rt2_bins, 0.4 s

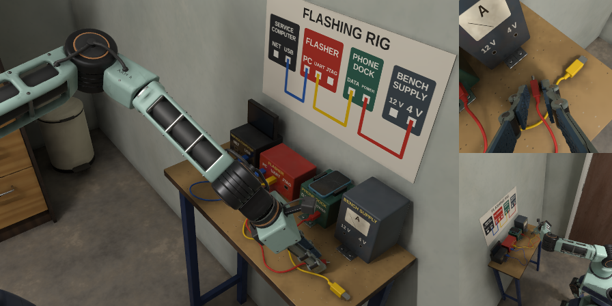R 677 -196 25, 56 -21 -80, -36 -93 0, 23. Camera 244 -634 745, 37 71 -60, 88 -47 0

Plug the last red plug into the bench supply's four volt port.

0 128 128 127 128 128 128 255
